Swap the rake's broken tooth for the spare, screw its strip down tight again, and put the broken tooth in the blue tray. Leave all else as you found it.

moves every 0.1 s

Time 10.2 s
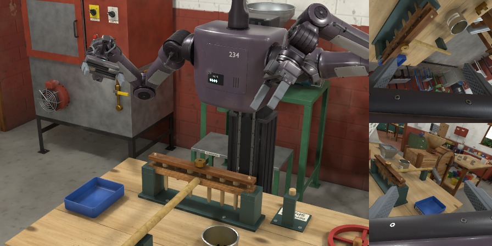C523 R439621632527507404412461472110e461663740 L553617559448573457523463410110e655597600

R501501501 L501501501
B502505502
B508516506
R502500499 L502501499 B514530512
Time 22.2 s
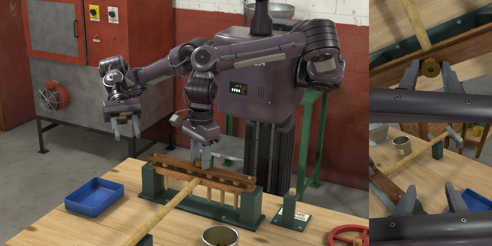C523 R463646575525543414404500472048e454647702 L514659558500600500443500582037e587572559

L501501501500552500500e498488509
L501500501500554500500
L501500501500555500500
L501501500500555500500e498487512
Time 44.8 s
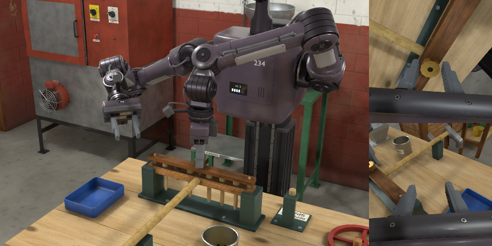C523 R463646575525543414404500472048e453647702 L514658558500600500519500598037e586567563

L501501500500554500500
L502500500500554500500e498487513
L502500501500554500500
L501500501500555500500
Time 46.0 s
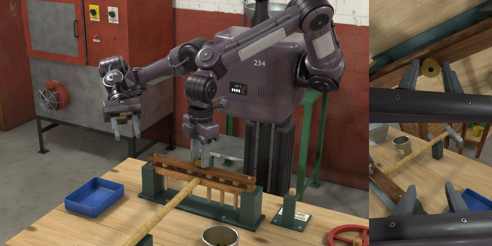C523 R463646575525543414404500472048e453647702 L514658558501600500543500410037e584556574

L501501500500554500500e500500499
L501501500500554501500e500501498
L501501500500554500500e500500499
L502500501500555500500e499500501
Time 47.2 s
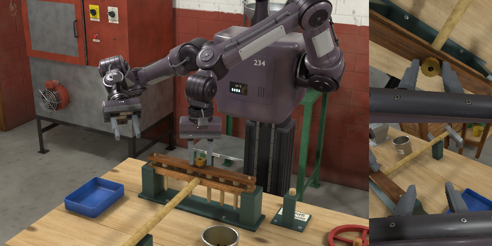C523 R463646575525543414404500472048e454647702 L514658558500600500400500504037e584555577

L501500500500500500463
L501500500
hold
hold
hold
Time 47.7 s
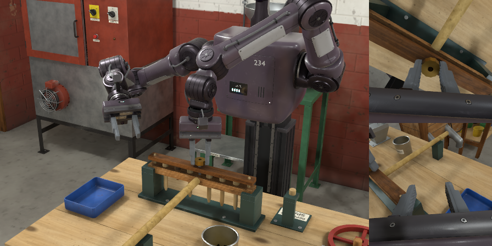C523 R463646575525543414404500472048e454647702 L514658558501600500400501504028e583555577

hold
L501501500500496500500
L501501500500476500500
L501501500500456501500
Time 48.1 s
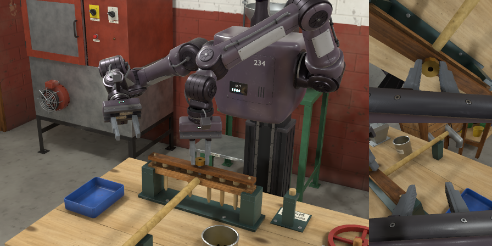C523 R463646575525543414404500472048e454647702 L514658558501600500401501488027e584556575

L501501500500448501500
L501501500500446500500
L501501501500446500500
L501501501500446501500
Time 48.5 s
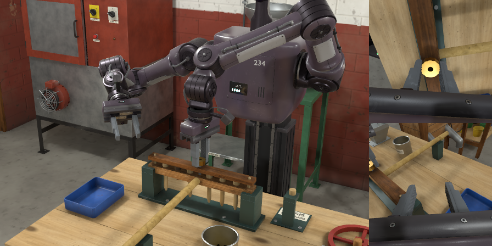C523 R463646575525543414404500472048e454647702 L514658558501600500433501426027e585561569

L502501501500445500500
L502501501500445500500
L501501501500446500500
L501501501500446500500
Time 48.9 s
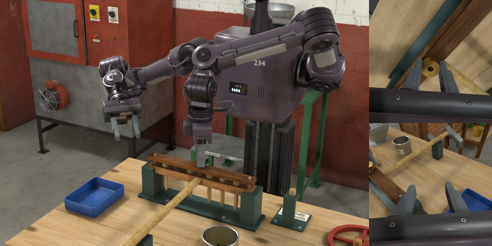C523 R463646575525543414404500472048e454647702 L514658557500600500510500400027e586567563

L501501501499446500500e500510492
L501501501500446500500e499507495
L501501501500446500500e499503499
L501501501500446500500e499499501
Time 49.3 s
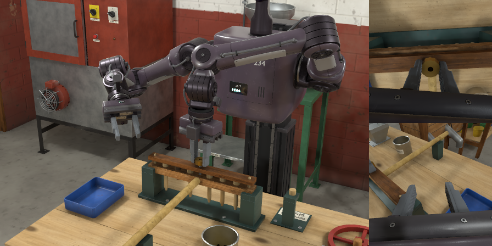C523 R463646575525543414404500472048e454647702 L514658557500600500586500449027e587570560

L501501501500446500500e498500500
L501501501500445499500e498499501
L501501501500445500500
L501501501500446500500e498501500
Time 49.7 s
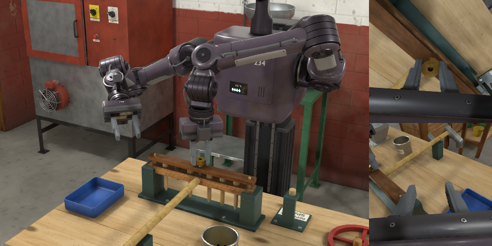C523 R463646575525543414404500472048e454647702 L514658557500600500598500520027e587571560

L501501501500446499500e497499503
L501501501500446499500e498500502
L501501501500445500500e498499501
L501501501500445500500e498500500
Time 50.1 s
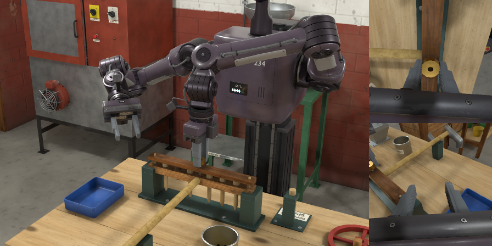C523 R463646575525543414404500472048e454647702 L514658557500600500542500591027e587570560

L501501501500446500500e498499501
L501501501500446500500e498500501
L501501500500446500500e499501500
L501500500500450500500
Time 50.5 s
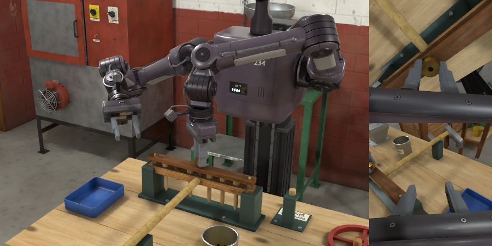C523 R463646575525543414404500472048e454647702 L514658558500600500461500592027e587570560

L501498500500468500500
L501496500e501498501
L501495501
L501495501500500500500
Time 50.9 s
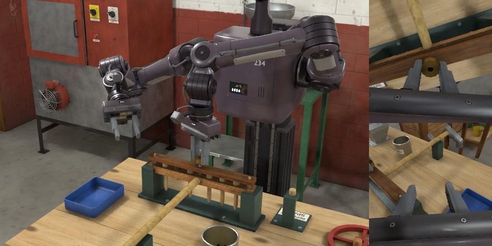C523 R463646575525543414404500472048e454647702 L514656558500600500437500578027e587570560

hold
hold
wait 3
L502501501
hold
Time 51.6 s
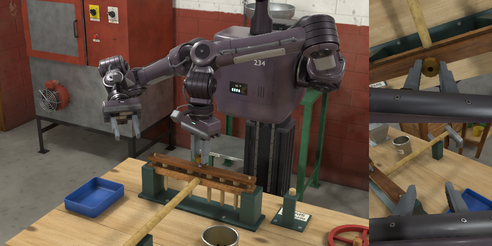C523 R463646575525543414404500472048e454647702 L514656558501600500437500577027e587570560

hold
hold
L502490500e502491506
L503478499e506481512
L511470491498500502500e515479511
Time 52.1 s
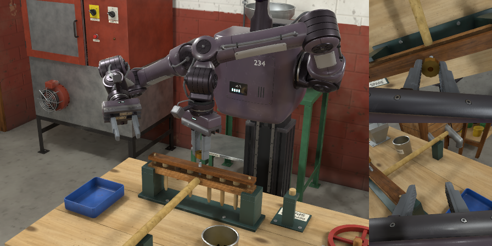C523 R463646575525543414404500472048e454647702 L514653557501600500437500577027e588566563

L521468482496500503500
L531478472494500503500
R503500499 L537491466492500504500
R508501498502498501500 L539497464492500504500e543499495
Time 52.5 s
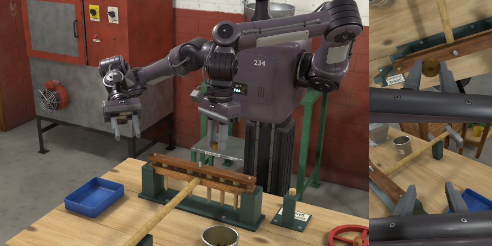C523 R463646575526543414404500472048e453647701 L526641546495599491437504577027e603561563

R514501497503494503500 L539498465492500504500e542500498
R521501494504490504500 L538498465492500504500e542503499
R527501493506487504500 L539498465492500504500e541506500
R529502492506486505500 L539498464492500504500e541510500
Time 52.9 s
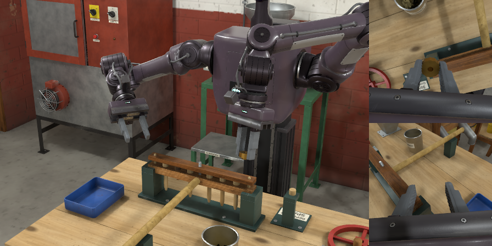C523 R472646572535551421409498458048e447640695 L543640530489597479436509577027e623562562

R530502492506485505500 L538497465491500504500e541515500
R531501492506484505500 L538497465491500504500e540516502
R531500492506485505500e492493456 L539497465492499504500e538516505
R530501492506485506500e492485459 L539498465492499504500e536518506
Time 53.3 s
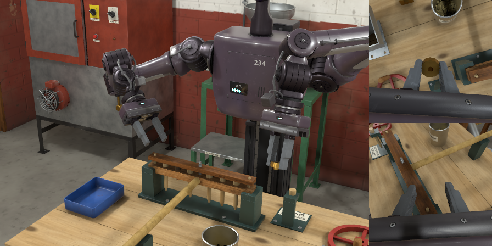C523 R485647568547561436421496438048e443637678 L560639513482593467435514575027e641569563

R529501493506485506500e494483459 L538497465492500504500e535523505
R529501493507485505500e497481459 L537497465492500504500e534530504
R529502492507485505500e499479459 L537497466492500504500e531532504
R532503491506486505500e503478458 L535498469492500504500e526529506
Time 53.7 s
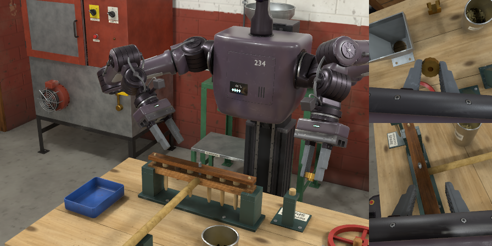C523 R496647565554569452436497423048e441629660 L575638499477588458435518573027e656582565

R535505490505486505500e506478458 L530498474493500503500e520526505
R533509488504489504500e507479466 L522498481495499502500
R529511488503494502500e507483474 L514499488497499501500
R521510491501497501500e506491482 L506499495498500501500
